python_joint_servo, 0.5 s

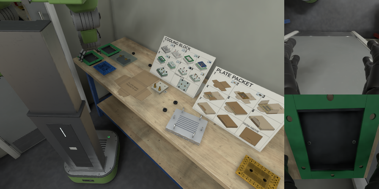R joints -24 30 15 46 144 111 32, 568 19 30, -1 0 -100, -72 70 1, 126, tips 19 -95 132, 18 94 135, -18 94 135, -18 -94 135. L joints 80 -4 -3 122 67 -156 -58, 134 490 65, 0 0 -100, -70 71 0, 126, tips 18 74 147, 18 -74 147, -18 -74 147, -18 74 147. Torso joints 819. Base. Camera -677 -471 832, 70 2 -71, 3 -100 0
right.servo_j([-0.416, 0.528, 0.255, 0.795, 2.519, 1.930, 0.559])
right.gripper.move(0.126)
right.move_thumb(0.019, -0.095, 0.132)
right.move_index(0.018, 0.094, 0.135)
right.move_middle(-0.018, 0.094, 0.135)
right.move_ring(-0.018, -0.094, 0.135)
left.servo_j([1.395, -0.067, -0.044, 2.131, 1.172, -2.727, -1.012])
left.gripper.move(0.126)
left.move_thumb(0.018, 0.074, 0.147)
left.move_index(0.018, -0.074, 0.147)
left.move_middle(-0.018, -0.074, 0.147)
left.move_ring(-0.018, 0.074, 0.147)
torso.move(0.819)
base.move(0.000, 0.000, 0.000)

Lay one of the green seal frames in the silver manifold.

right.servo_j([-0.417, 0.542, 0.225, 0.780, 2.547, 1.876, 0.588])
right.move_thumb(0.019, -0.097, 0.130)
right.move_index(0.018, 0.098, 0.132)
right.move_middle(-0.018, 0.097, 0.132)
right.move_ring(-0.018, -0.097, 0.132)
